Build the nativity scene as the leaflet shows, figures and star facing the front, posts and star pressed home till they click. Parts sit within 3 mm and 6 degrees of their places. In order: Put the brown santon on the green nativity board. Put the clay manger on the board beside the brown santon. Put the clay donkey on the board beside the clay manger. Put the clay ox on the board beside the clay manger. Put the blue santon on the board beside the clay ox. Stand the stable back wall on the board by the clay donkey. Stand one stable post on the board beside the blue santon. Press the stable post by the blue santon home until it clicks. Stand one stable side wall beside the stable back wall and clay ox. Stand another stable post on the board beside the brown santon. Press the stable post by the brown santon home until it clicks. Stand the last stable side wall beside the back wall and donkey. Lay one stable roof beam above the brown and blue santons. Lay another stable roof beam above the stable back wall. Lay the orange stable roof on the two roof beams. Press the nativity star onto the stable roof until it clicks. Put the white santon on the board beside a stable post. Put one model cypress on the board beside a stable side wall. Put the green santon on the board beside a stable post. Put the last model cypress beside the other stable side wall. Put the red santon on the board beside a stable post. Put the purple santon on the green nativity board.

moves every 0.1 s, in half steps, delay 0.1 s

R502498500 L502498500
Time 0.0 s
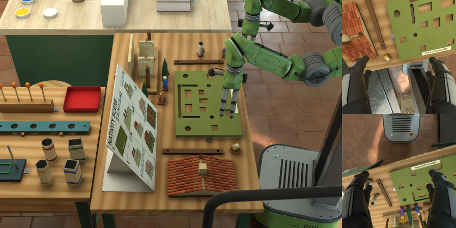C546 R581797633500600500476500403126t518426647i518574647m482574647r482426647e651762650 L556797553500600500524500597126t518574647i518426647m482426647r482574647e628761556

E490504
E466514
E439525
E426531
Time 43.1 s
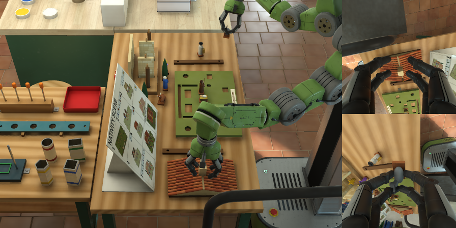C546 R565811684478593469597517480015t519485646i518516646m482506643r482494642e628767647 L526799473499600500402499521035t518526646i518475646m482475646r482525646e591759506

B545490499
B549489499
B549488499
B545489500
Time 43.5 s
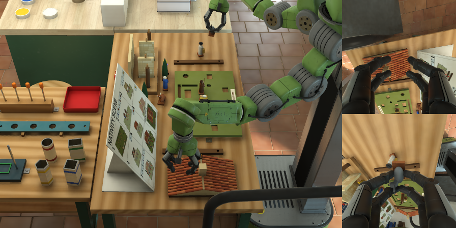C546 R546811689478593469597516480015t519485646i518516646m482506643r482494642e610768651 L506800477500600500402500521035t518526646i518475646m482475646r482525646e573759510

B538491500
B530493500
B519496500
B508498500
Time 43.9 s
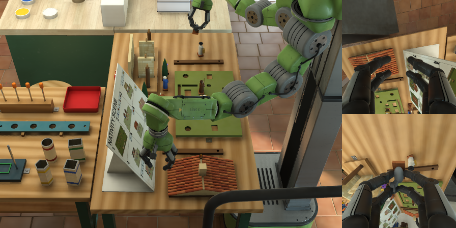C546 R529812693478593469597516480015t519485646i518516646m482506643r482494642e594767655 L489800482500600500402500521035t518526646i518475646m482475646r482525646e556759515

hold
hold
hold
hold
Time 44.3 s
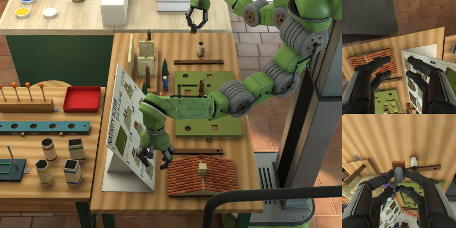C546 R528811693478593469597516480015t519485646i518516646m482506643r482494642e592767655 L488799482499600500402499521035t518526646i518475646m482475646r482525646e554759515

hold
hold
hold
hold
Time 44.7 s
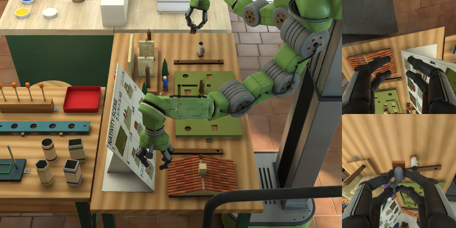C546 R527811693478593469597516480015t519485646i518516646m482506643r482494642e591767656 L487800482500600500402500521035t518526646i518475646m482475646r482525646e554759515

hold
R500496498500502500500
R480492486500514500500
R457484473500530500500
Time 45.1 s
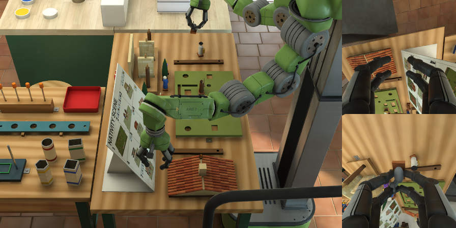C546 R527811693478593469596516479015t519485646i518516646m482506643r482494642e591767656 L488799482500600500402499521035t518526646i518475646m482475646r482525646e554759515

R437476459500546500500
R423468448500560500500
R417466444500566502500
R415466444500568502500
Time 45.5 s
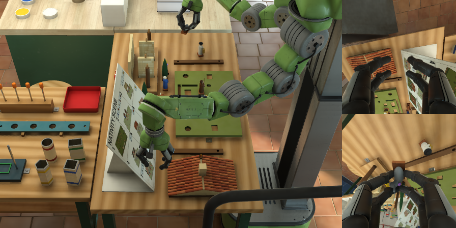C546 R514807685470593478586516451015t519485646i518516646m482506643r482494642e590772653 L487800482500600500402500521035t518526646i518475646m482475646r482525646e554759515

R415466444498568502500
R415466444498568502500
R413466444498568502500
R415468442500568502500
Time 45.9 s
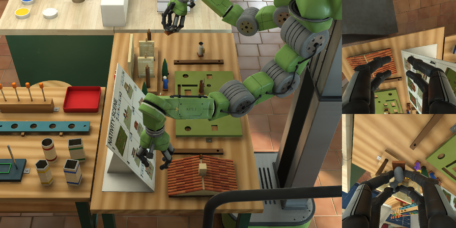C546 R495800674463593495552516416015t519485646i518516646m482506643r482494642e583775650 L488800482500600500402500521035t518526646i518475646m482475646r482525646e554759515

R425472433500568502500
R444478421500568502500
R484496414498568502500
R526514410498566502500
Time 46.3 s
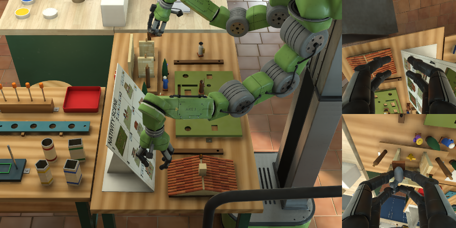C546 R479795660465593513505516401015t519485646i518516646m482506643r482494642e569772644 L487800482500600500402500521035t518526646i518475646m482475646r482525646e554759515

R558526417498566502500
R571532425498568500500
R575536429498568500500
R573536431498568498500
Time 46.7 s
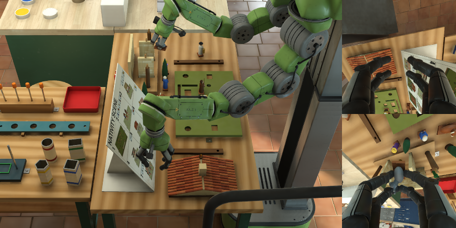C546 R488799643474592528458515411015t519485646i518516646m482506643r482494642e574774635 L488800481500600500402500521035t518526646i518475646m482475646r482525646e554759515

R573536431498566498500e518490476 Le498502500
R573538433498566498500
R571540435498566498500
R565546441498564498500
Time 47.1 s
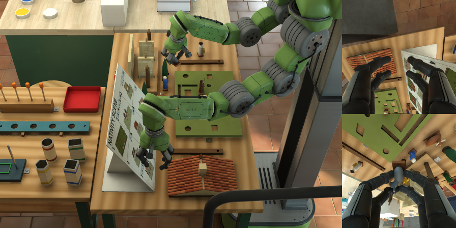C546 R503807628490593536421514441015t519485646i518516646m482506643r482494642e579774630 L487800482500600500402500521035t518526646i518475646m482475646r482525646e554759515

R555556451498560498500
R547566463498558498500
R533568475498552500500
R518566484498544500500
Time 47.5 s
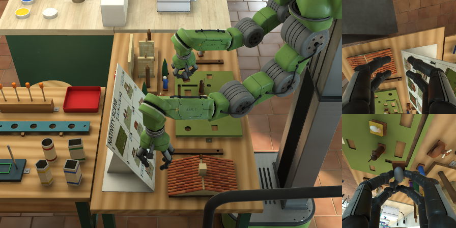C546 R516818617507593537403515481015t519485646i518516646m482506643r482494642e580773627 L488800482500600500402500521035t518526646i518475646m482475646r482525646e554759515

R510556494498530500500
R506544498498514500500
R504524500498504502500
hold
